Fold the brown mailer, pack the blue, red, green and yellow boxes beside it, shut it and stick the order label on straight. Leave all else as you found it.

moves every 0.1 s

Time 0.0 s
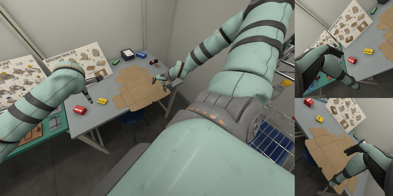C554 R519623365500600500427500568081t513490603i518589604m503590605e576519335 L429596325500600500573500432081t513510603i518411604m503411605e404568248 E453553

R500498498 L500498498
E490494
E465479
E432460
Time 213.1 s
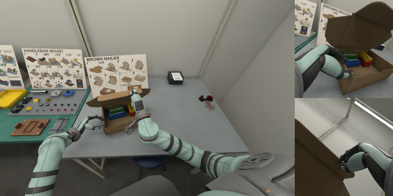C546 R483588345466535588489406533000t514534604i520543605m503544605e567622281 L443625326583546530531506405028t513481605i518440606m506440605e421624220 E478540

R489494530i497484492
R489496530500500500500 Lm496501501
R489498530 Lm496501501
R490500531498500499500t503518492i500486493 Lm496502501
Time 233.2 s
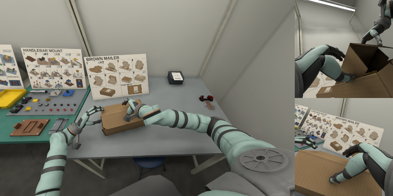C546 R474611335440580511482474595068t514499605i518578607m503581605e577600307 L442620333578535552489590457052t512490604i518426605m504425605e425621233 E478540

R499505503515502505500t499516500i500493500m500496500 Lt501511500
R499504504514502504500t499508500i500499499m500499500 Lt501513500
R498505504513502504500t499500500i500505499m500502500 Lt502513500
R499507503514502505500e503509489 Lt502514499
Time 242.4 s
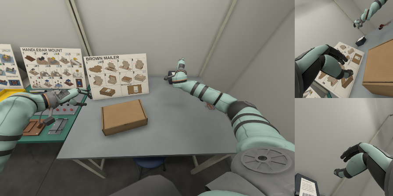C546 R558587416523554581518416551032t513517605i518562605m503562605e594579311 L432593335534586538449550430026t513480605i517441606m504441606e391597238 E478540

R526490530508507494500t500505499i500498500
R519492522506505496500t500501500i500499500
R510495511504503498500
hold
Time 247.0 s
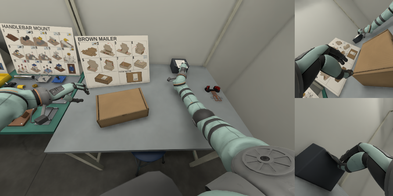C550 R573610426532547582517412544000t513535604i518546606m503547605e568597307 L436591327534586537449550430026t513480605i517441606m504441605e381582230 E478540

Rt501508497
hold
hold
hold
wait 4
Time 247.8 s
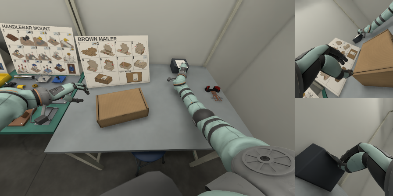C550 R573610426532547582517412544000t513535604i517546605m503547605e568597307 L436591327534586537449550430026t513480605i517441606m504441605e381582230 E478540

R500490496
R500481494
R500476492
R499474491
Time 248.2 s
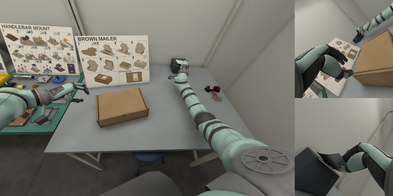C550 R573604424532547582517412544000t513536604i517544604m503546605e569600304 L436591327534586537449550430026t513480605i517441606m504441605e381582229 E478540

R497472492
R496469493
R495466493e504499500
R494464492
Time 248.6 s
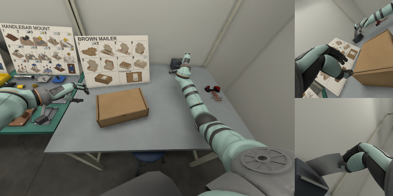C550 R571589421532547582517412544000t513536604i517544604m503546604e571601303 L436591327534586537449550430026t513480605i517441606m504441605e381582230 E478540

R495468492
R496475494
R497486496
R499495498
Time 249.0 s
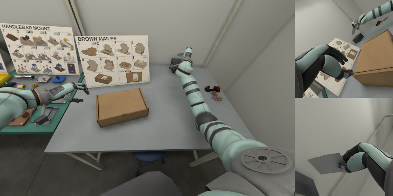C550 R569581419532547582517412544000t513536604i517544604m503546604e571600304 L436590327534586537449550430026t513480605i517441606m504441605e381582230 E478540

hold
hold
R500497498 L501497499
R501490498e490495499 L501491498e500491501
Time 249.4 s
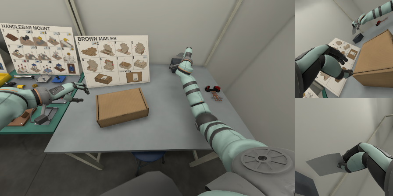C550 R569581419532547582517412544000t513536604i517544604m503546604e571601303 L436590327534586537449550430026t513480605i517441606m504441605e381582230 E478540

R501481498501500500500e479487498 L500483498501500500500e501478499
R500474497t499507497i500495498m500497498e475479497 L500475498e502470498
R500472497e476475498 L500473497e503470500
R500475498e480474499 L500475498e504473500
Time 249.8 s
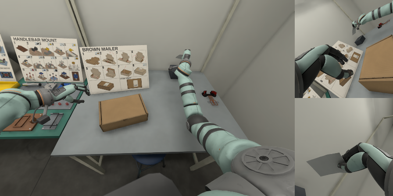C547 R567580424531546583517411543000t513536603i518544604m503545604e560603308 L434590331533586538449551430026t513480605i517441606m504441605e379581233 E478540

R500480499e482474499 L500479500e505476501
R500485500e484474498 L500484501e506480500
R500493500499500500500e487479498 L500492500499500500500e506487500
R500499499e492490499 L501499499
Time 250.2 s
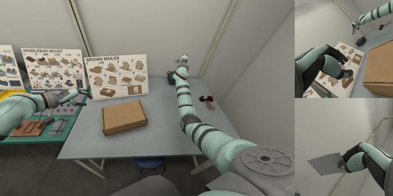C546 R565584429531547583517412544000t513536603i518544604m503545604e552602310 L432594335534586537449550430026t513480605i517441606m504441605e379581236 E478540

Re496498501
hold
hold
hold
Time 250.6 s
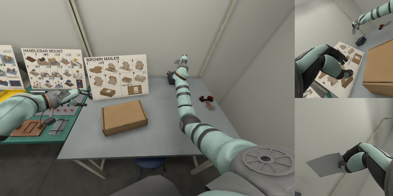C546 R565585429531547582517412544000t513536603i518544604m503545604e551601310 L432594335534587537450550430026t513480605i517441606m504441605e380581236 E478540

Le507511502
Le517529504
L501498499e526539506
R500498499 Le532539509
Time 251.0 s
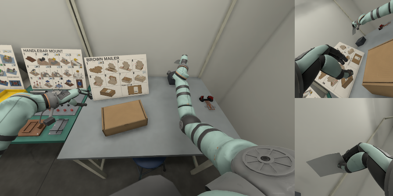C546 R565584429531547582517412544000t513536603i518544604m503545604e551601310 L432593335534586537450550430026t513480605i517441606m504441605e386591237 E478540

Le537536511
Le541532513
L500498499e544528515
Le546522518
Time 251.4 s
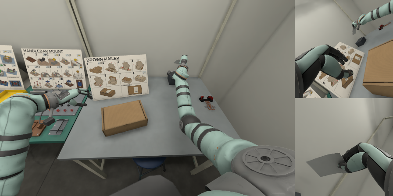C546 R565584429531547582517412544000t513536603i518544604m503545604e551601310 L432594335534586537450550430026t513480605i517441606m504441605e403606242 E478540

Le544516518
L501498499500500501500
L501498499e509501505
hold
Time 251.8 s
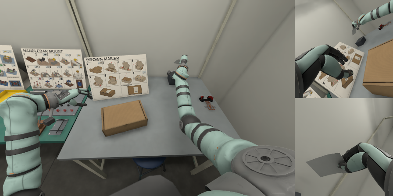C546 R565584429531547582517412544000t513536603i518544604m503545604e551601310 L432594335534586537449550430026t513480605i517441606m504441605e415610246 E478540

hold
hold
R490500488500499500500
R480503476500497499500
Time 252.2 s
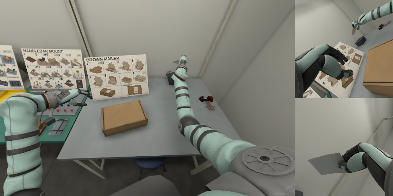C546 R562585425530547583516412545000t513536603i518544604m503545604e550603308 L432594335533587537449550430026t513480605i517441606m504441605e415610246 E478540

R473504467501497499500
R468505462501497499500e499525471
R465506460501496499500e510523471
R464507460500495499500e513520473
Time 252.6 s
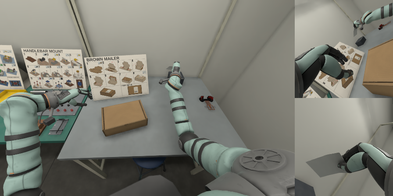C546 R547588409526546585512411545000t513536603i518544604m503545604e550614296 L432594335533587537449550430026t513480605i517441606m504441605e415610247 E478540

R465508460500495499500e514516475
R465508460501496499500e516513478
R464507460501496499500e514510481
R464508461500496499500e510508482
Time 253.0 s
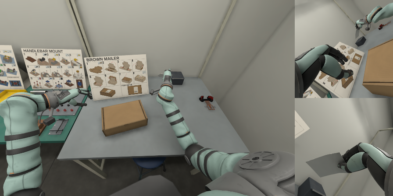C546 R531592392521545586508411545000t513536603i518544604m503545604e556620285 L432594335533587537449550430026t513480605i517441606m504441605e415610247 E478540

R464508461500495500500e506507483
R464507460500495500500e505506485
R464507460500496499500e505505488
R465508460501496499500e501505488
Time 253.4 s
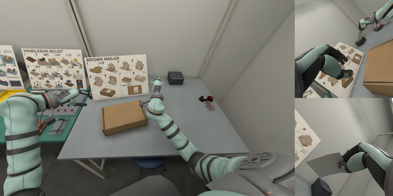C546 R515596375516545588504411545000t513536603i518544604m503545604e559623278 L432594336533587537449550430026t513480605i517441606m504441605e415610247 E478540

R465508461501495499500e499504489
R464508461500495499500e498503492
R464508461500496499500e497501497
R464508462500497499500e495499502
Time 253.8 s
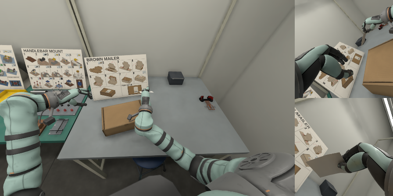C546 R499600358511544589500411545000t513536603i518544604m503545604e558625274 L432593336533587537449550430026t513480605i517441606m504441605e415610247 E478540

R463509468500497500500e486500501
R462510475500498500500e477501496
R460511480
R461511484500499500500
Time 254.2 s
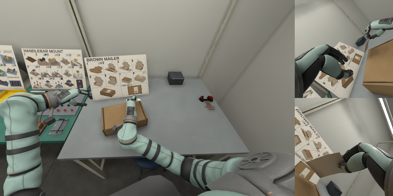C546 R482605347510544589499411545000t513536603i518544604m503545604e549625273 L432594336533587537449550430026t513480605i517441606m504441605e415610247 E478540

R466509487
R474508489
R487510492
R498513494
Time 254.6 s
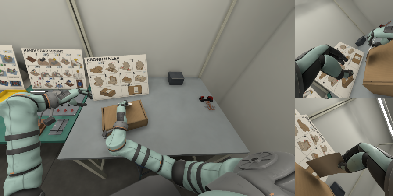C546 R473610344509544589498410544000t513536603i518544604m503545604e540624270 L432594336533587537449550430026t513480605i517441606m504441605e416610247 E478540

R503514493
R504514492
R504513492
R504511493e505502498
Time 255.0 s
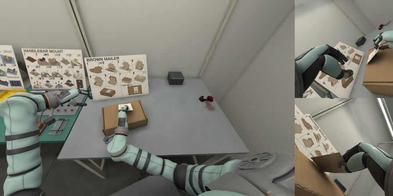C546 R474617340509544589498410545000t513536603i518544604m503545604e541625267 L432594336533587537449550430026t513480605i517441606m504441605e415610247 E478540

R503507495
hold
hold
hold
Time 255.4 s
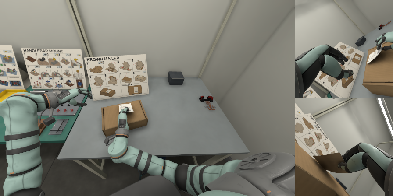C546 R474618340509544589498411545000t513536603i518544604m503545604e542625267 L432593336533587537449550430026t513480605i517441606m504441605e415610247 E478540

hold
hold
R501498500
hold
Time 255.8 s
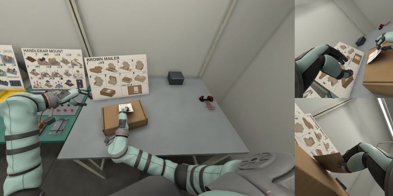C546 R474618340509544589498411545000t513536603i518544604m503545604e542625267 L432593336533587537449550430026t513480605i517441606m504441605e415610247 E478540

R501499500
hold
hold
R502500498502497495500
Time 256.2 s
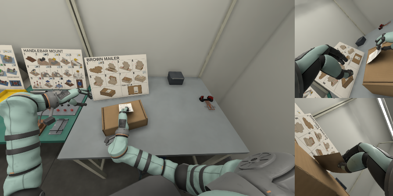C546 R474618340509544589498411545000t513536603i518544604m503545604e542625267 L432593336533587537449550430026t513480605i517441606m504441605e415610247 E478540

R502502497503494491500
R502505496502494493500
R503507496502497496500
R502507496
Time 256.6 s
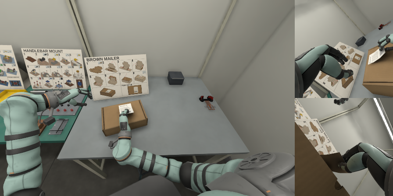C546 R475621338507540591486410540000t513536603i518544604m503545604e548626269 L432593336533587537449550430026t513480605i517441606m504441605e415610247 E478540

R501507497500499500500
R501504498
hold
R501499499
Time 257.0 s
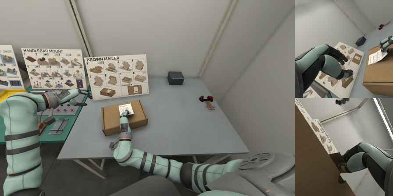C546 R475623338506540591486410541000t513536603i518544604m503545604e549626268 L432593336533587537449550430026t513480605i517441606m504441605e415610247 E478540

hold
L502500500t500499500i500501500m500501500
R501501499 L510506505501504499500
R501503500 L519513511503508499500i500502500e502498503
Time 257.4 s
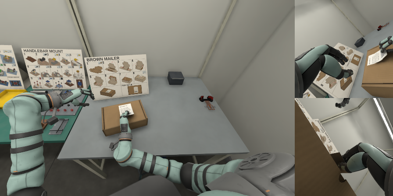C546 R475624338506540591486410541000t513536603i518544604m503545604e549626268 L435596338536586537447551433025t513479605i517442606m504442605e416610248 E478540

L528519516504511498500t500499500m500501500e500496505
L533523520504513497500t500498500i500502500m500502500e504495510
L535525522505513497500t500494499i500504499m500502499e505492515
R501499500 L536526522505514498500t500498500i500502500m500502500e503487518
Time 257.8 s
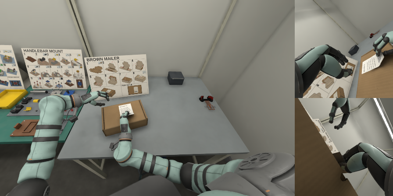C546 R475624338506540591486410541000t513536603i518544604m503546604e548626268 L447605345545582535438557445020t513477604i517445605m504443605e417608252 E478540

L535526521504514498500t500497499i500503499e504482522
L534525521504512497500t500492498i500506498m500503499e509480526
L533522518504508498500t500499500i500501500m500501500e518484524
L532520515502505500500t500496499i500503499m500502499e524489520
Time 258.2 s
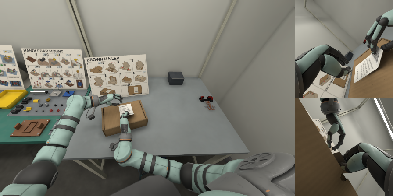C546 R475624338506540591486410541000t512536603i518544604m503546604e548626268 L464618355554579530431562461012t513472603i517449604m504446605e422600262 E478540

L527516510t500504501i500496501m500500501e522492515
L520513506e516495509
L510511503
L503510500
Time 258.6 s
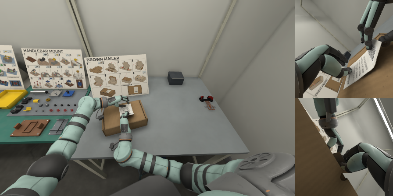C546 R475624338506540591486410541000t513536603i518544604m503546604e548626268 L471624358554579529431562462015t513474604i517446605m504446606e429598267 E478540

L501505498
Rt500505499i500496499 Lt499504501
R500498500t500502500i500499500m500499500 L501502499500500500500t499507502
R500496501t500499500i500501500m500501500 Lt500508502
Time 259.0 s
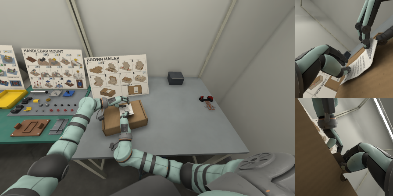C546 R475624338506540591486410541000t512535604i518545605m503546604e548626268 L471625358554579530431562462012t513470603i517446605m504446606e430598267 E478540

R500496502i500501500m500501500 Lt500509502
R500496502t500501499i500499499m500499499 Lt500510503
R500496501t500500499i500500499m500499500 Lt500512503
R500496499t500498500i500502500m500502500 Lt500513503
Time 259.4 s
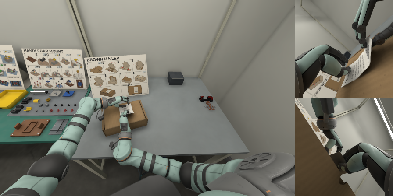C546 R475623339506540591486410541000t512534603i518545604m503547604e548626269 L471625358554579530431562462013t513471603i517446605m504446606e430598267 E478540

R500496492t500490500i500510500m500509500
R499496484t501493501i500505501m500505500 Lt500514502
R498496478t501490501i500508501m500508501 Lt499515502
R500496476t500495501i500504501m500503501
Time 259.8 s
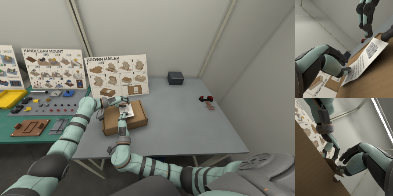C546 R474622331506540591486410541017t513525604i518554605m503555605e548627265 L471625358554579530431562462014t513472603i517446605m504446606e429598267 E478540

R509494478t500493500i500507500m501506500 L500502499t499516503
R519491482t500498500i500502500m501502500e518502491 L500503498500499500500t499517503
R533488491498501501500t500496500i500504500m500504500e530501494 L502503490500495500500
R544487500495501503500e537500493 L505503481500492501500t499518502e489528470
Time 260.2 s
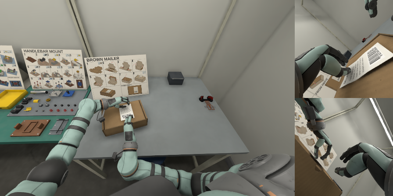C546 R485618325506543590487411544026t513520604i518559605m503559605e556628260 L471625356552579533433562459013t510472604i517446605m504446606e429601264 E478540

R548488509492502505500t500495500i500505500m500504500e537498493 L508503475500490501500t501519502e483528466
R549489517490503506500t500498500i500502500m500502500e534496495 L509503472500489500500t503520502e482523466
R549490521489503507500t500496500i500504500m500504500e532494496 L510504471499490499500e483519467
R547491520489502507500i500502500m500502500 L510505472499490499500t506520502e489517469
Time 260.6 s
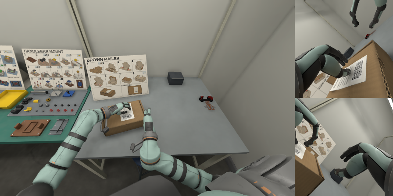C546 R504615332504556583495417556033t512517604i518562605m503562605e572626258 L475625347546579540439561450016t509474604i517446605m504446606e420611250 E478540

R539493516491502505500t500496500i500503500m500503500 L510504475500491499500t507520502
R529494512494502504500 L507502478500492499500
R515496507497501502500t500493500i500507500m500507500 L498495488499495499500t507519502
R505497502t500488500i500512500m500512500 L488489501
